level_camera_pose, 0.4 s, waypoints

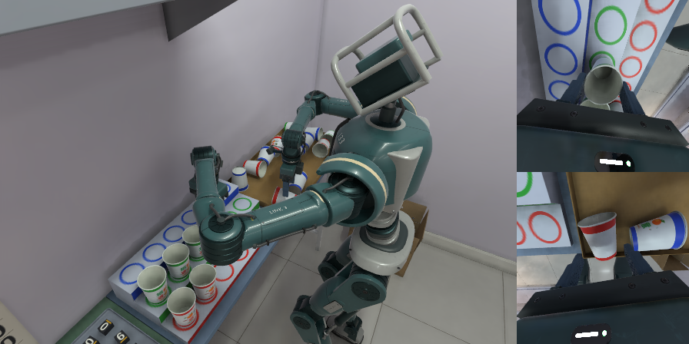R 108 754 909, -1 100 0, 35 0 94, 74. L -152 693 713, 0 100 1, 86 0 -51, 60. Base. Camera 1703, 0 60 80, 100 1 0
R527688477499600500535500594074 L462673428500600501586500449060 B500500500

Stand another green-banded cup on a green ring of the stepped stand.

R527704477500600501534499594074 L462680428500600500586500450058
